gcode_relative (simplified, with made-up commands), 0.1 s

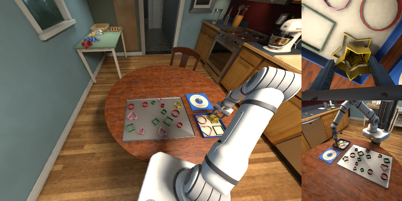R 600 -186 817, 0 0 -100, 52 85 0, 59. Base. Camera -2 176 1517, 62 22 -75, 33 -94 0

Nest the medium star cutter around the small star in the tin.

G91 G1 X-0.5 Y-0.3 Z-4.7 A0.0 B0.0 C0.0 S55.3
